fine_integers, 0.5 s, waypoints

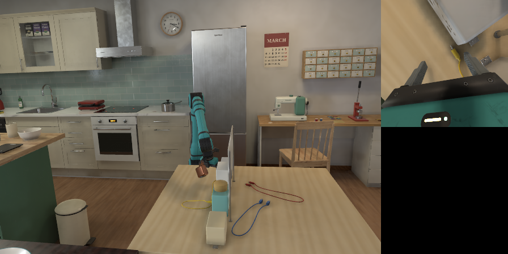R 647 13 44, -24 21 -95, 66 75 -1, 91. Base. Camera 2431 -342 776, -97 12 -22, 13 99 -4
64700,1280,4426,-10091,-26499,-1560,9056,0,0,0

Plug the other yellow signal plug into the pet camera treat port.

64013,1820,1479,-9975,-26248,-1782,9056,-2,4,1
